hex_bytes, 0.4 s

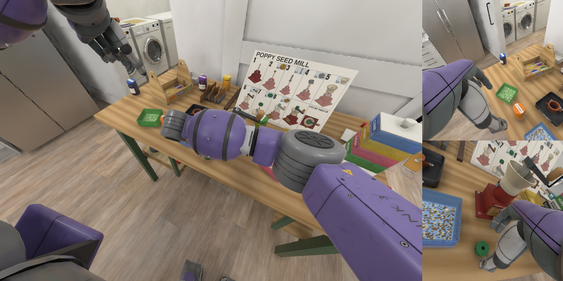R -12 448 337, 0 100 0, 83 0 56, 61, tips 15 9 125, 23 85 126, 6 84 125, -10 40 66. L -198 144 371, 21 94 27, 77 1 -64, 44, tips 15 -6 124, 15 -87 125, 6 -43 74, -10 -40 66. Base. Head 18 49. Camera 501, 0 76 65, 100 0 0

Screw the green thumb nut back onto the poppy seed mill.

8037FA8408008008006DF7FF83A7FF8007CB8008007C37FE80080080080080080080080080089D800800800800800800800800800800800800800800800800800
